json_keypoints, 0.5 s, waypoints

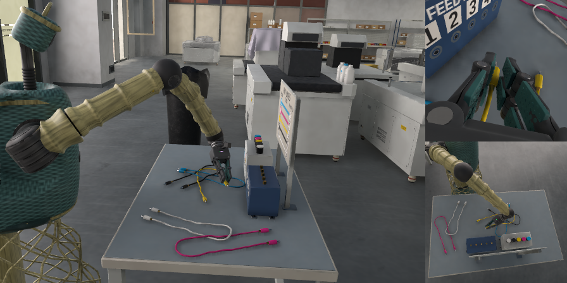R 802 -64 79, 0 -78 -62, -100 -2 3, 14. Base. Camera 265 -1497 726, 30 91 -30, 95 -30 3
{"arm": {"points": [802.7, 30.2, 153.1, 819.2, -63.5, 78.1, 785.6, -64.2, 79.1]}, "base": [0.0, 0.0, 0.000]}

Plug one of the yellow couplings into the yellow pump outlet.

{"arm": {"points": [787.2, 102.6, 178.6, 844.8, 38.5, 94.5, 828.3, 27.2, 94.2]}, "base": [0.1, 0.0, 0.000]}
